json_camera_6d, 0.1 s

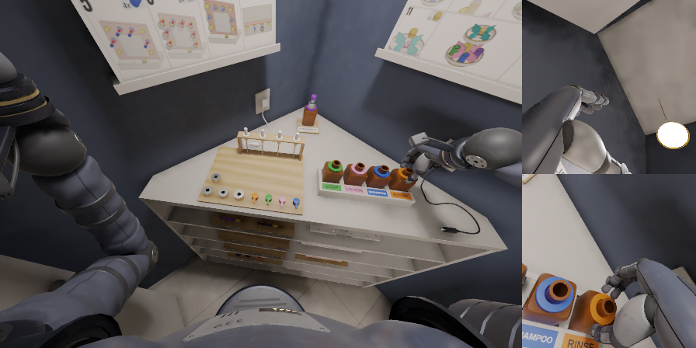R 443 -7 538, 1 62 79, 36 -74 57, 44, tips 15 15 125, 24 75 126, 6 74 125, -10 41 60, -21 40 54. L -232 -189 96, 62 -71 -33, 67 26 70, 96, tips 15 12 123, 21 -106 124, 4 -106 125, -13 -107 122, -28 -104 102. Camera 1393, 0 -62 -78
{"right": {"position": [0.443, -0.007, 0.538], "rotation": [-0.932, -0.280, 0.229, 0.362, -0.737, 0.571], "gripper": 0.044, "thumb": [0.015, 0.015, 0.125], "index": [0.024, 0.075, 0.126], "middle": [0.006, 0.074, 0.125], "ring": [-0.010, 0.041, 0.060], "little": [-0.021, 0.040, 0.054]}, "left": {"position": [-0.232, -0.189, 0.096], "rotation": [0.414, 0.653, -0.634, 0.668, 0.255, 0.699], "gripper": 0.096, "thumb": [0.015, 0.012, 0.123], "index": [0.021, -0.106, 0.124], "middle": [0.004, -0.106, 0.125], "ring": [-0.013, -0.107, 0.122], "little": [-0.028, -0.104, 0.102]}}

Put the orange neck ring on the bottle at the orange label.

{"right": {"position": [0.443, -0.006, 0.538], "rotation": [-0.932, -0.281, 0.229, 0.362, -0.737, 0.571], "gripper": 0.049, "thumb": [0.015, 0.013, 0.125], "index": [0.024, 0.078, 0.126], "middle": [0.006, 0.078, 0.125], "ring": [-0.010, 0.041, 0.060], "little": [-0.021, 0.040, 0.054]}, "left": {"position": [-0.232, -0.189, 0.096], "rotation": [0.414, 0.653, -0.634, 0.668, 0.256, 0.699], "gripper": 0.096, "thumb": [0.015, 0.012, 0.123], "index": [0.021, -0.106, 0.124], "middle": [0.004, -0.106, 0.125], "ring": [-0.013, -0.107, 0.122], "little": [-0.028, -0.104, 0.102]}}
